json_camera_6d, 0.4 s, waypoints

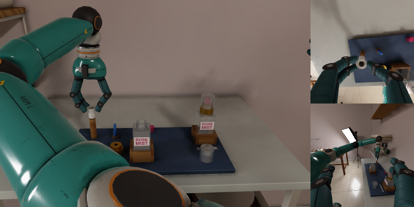R 345 -89 463, -100 5 2, 0 -44 90, 126, tips 0 -75 146, 12 74 147, -12 74 147. L -184 8 716, -6 91 42, 99 9 -6, 20, tips 0 19 146, 12 -18 146, -12 -18 147. Base. Camera 430, 2 -91 -42
{"right": {"position": [0.345, -0.089, 0.463], "rotation": [-0.051, -0.896, -0.441, -0.003, -0.441, 0.898], "gripper": 0.126, "thumb": [0.000, -0.075, 0.146], "index": [0.012, 0.074, 0.147], "middle": [-0.012, 0.074, 0.147]}, "left": {"position": [-0.184, 0.008, 0.716], "rotation": [0.089, -0.413, 0.907, 0.994, 0.089, -0.057], "gripper": 0.020, "thumb": [0.000, 0.019, 0.146], "index": [0.012, -0.018, 0.146], "middle": [-0.012, -0.018, 0.147]}, "base": [0.000, 0.000, 0.000]}

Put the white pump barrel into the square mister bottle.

{"right": {"position": [0.345, -0.089, 0.463], "rotation": [-0.051, -0.896, -0.441, -0.003, -0.441, 0.898], "gripper": 0.126, "thumb": [0.000, -0.075, 0.146], "index": [0.012, 0.074, 0.147], "middle": [-0.012, 0.074, 0.147]}, "left": {"position": [-0.168, -0.071, 0.669], "rotation": [0.107, -0.413, 0.904, 0.993, 0.095, -0.074], "gripper": 0.005, "thumb": [0.000, 0.016, 0.145], "index": [0.012, -0.015, 0.146], "middle": [-0.012, -0.016, 0.146]}, "base": [0.000, 0.000, 0.000]}
